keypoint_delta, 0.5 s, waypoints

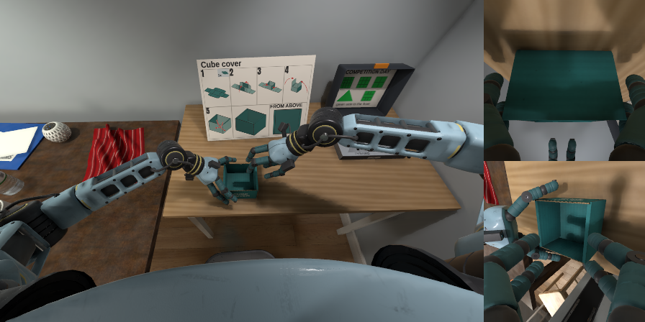R 52 464 265, -58 81 1, 81 58 3, 52, tips 19 -34 131, 19 34 131, -19 34 131, -19 -34 131. L -39 552 266, 66 75 3, -3 -1 100, 112, tips 18 74 127, 19 -73 127, -19 -74 127, -19 74 127. Base. Head -4 58. Camera 598, 0 85 53, 100 0 0

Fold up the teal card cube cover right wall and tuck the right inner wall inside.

R540464476548546529579512536t500497500i500503500m500503500r500497500 L485483500497504499495504499t500507495i500493495m500493495r500507495 B500500500 E500500
